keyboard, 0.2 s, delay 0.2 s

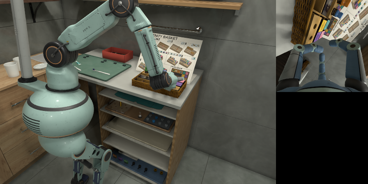R 214 461 944, 43 39 81, 26 -92 31, 27, tips 0 -5 130, 26 15 141, -26 15 142. Base. Camera 1390, 1 50 87, 100 -2 0

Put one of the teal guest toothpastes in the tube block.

> d8 r12 s2 k7 q3 l2 z2 index 1 1 1
